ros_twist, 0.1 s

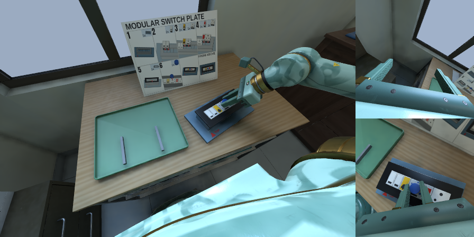R 423 -325 828, 37 38 -85, 71 -71 0, 25. L 386 428 1150, 81 18 -56, 27 -96 9, 110. Base. Head -23 57. Camera 209 -27 1190, 50 -21 -84, -39 -92 0

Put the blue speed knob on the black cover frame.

right_twist: {linear: {x: 0.000, y: 0.002, z: -0.025}, angular: {x: 0.00, y: 0.00, z: 0.00}}
right_gripper: {position: 0.000}
left_twist: {linear: {x: 0.000, y: 0.000, z: 0.000}, angular: {x: 0.00, y: 0.00, z: 0.00}}
left_gripper: {position: 0.110}
cmd_vel: {linear: {x: 0.000, y: 0.000}, angular: {z: 0.00}}
head: {pan: 0.00, tilt: 0.00}
